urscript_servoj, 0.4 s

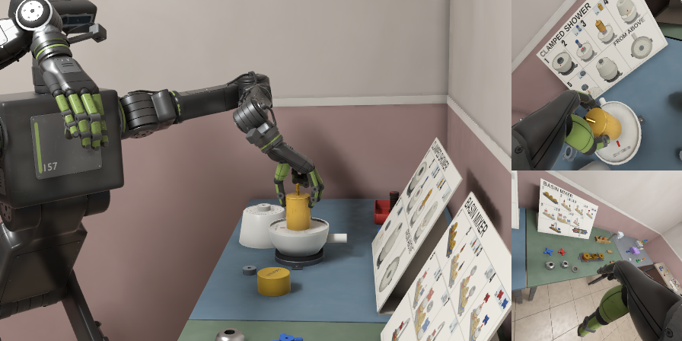R joints 112 37 -74 93 -101 97 -127, 519 -158 375, 0 0 -100, 100 0 0, 96, tips 15 -12 123, 21 106 124, 4 106 125, -13 107 122, -28 104 102. L joints 117 77 -118 122 58 -85 91, 434 397 139, -1 0 -100, -72 -69 1, 47, tips 17 -17 124, 25 -79 125, 5 -79 125, -10 -40 59, -21 -40 53. Torso joints 366. Base. Camera 1690 -722 586, -76 61 -22, 63 78 -4
servoj([1.9619, 0.6490, -1.2923, 1.6200, -1.7673, 1.7005, -2.2115]) # right
rq_move(0) # right
set_thumb([0.015, -0.012, 0.123]) # right
set_index([0.021, 0.106, 0.124]) # right
set_middle([0.004, 0.106, 0.125]) # right
set_ring([-0.013, 0.107, 0.122]) # right
set_little([-0.028, 0.104, 0.102]) # right
servoj([2.0421, 1.3357, -2.0566, 2.1347, 1.0063, -1.4921, 1.5800]) # left
rq_move(130) # left
set_thumb([0.017, -0.017, 0.124]) # left
set_index([0.025, -0.079, 0.125]) # left
set_middle([0.005, -0.079, 0.125]) # left
set_ring([-0.010, -0.040, 0.059]) # left
set_little([-0.021, -0.040, 0.053]) # left
set_torso([0.366])
set_base([0.000, 0.000, 0.0000])

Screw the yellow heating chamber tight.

servoj([1.9613, 0.6475, -1.2932, 1.6176, -1.7684, 1.6999, -2.2127]) # right
servoj([2.0248, 1.5628, -1.9896, 2.0544, 1.2771, -1.0323, 0.5359]) # left
rq_move(168) # left
set_thumb([0.015, -0.043, 0.118]) # left
set_index([0.023, -0.063, 0.123]) # left
set_middle([0.006, -0.064, 0.122]) # left
set_ring([-0.010, -0.041, 0.057]) # left
set_little([-0.021, -0.041, 0.052]) # left
